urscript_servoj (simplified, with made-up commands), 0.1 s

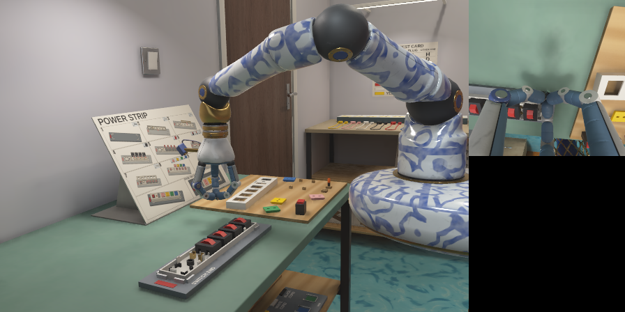R joints -70 64 -71 98 68 69 95, 505 214 67, 2 4 -100, -42 -91 -4, 3, tips 0 -12 132, 6 5 132, -7 5 132. Torso joints 499. Base. Camera 10 1021 348, 47 -86 -19, -88 -47 -4
servoj([-1.2184, 1.1164, -1.2438, 1.7149, 1.1818, 1.2106, 1.6496])
rq_move(249)
set_thumb([0.000, -0.012, 0.132])
set_index([0.006, 0.005, 0.132])
set_middle([-0.007, 0.005, 0.132])
set_torso([0.499])
set_base([0.000, 0.000, 0.0000])

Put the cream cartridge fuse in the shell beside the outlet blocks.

servoj([-1.3041, 1.1199, -1.2279, 1.6716, 1.1632, 1.2206, 1.6463])
rq_move(255)
set_thumb([0.000, -0.009, 0.130])
set_index([0.003, 0.001, 0.129])
set_middle([-0.004, 0.002, 0.129])
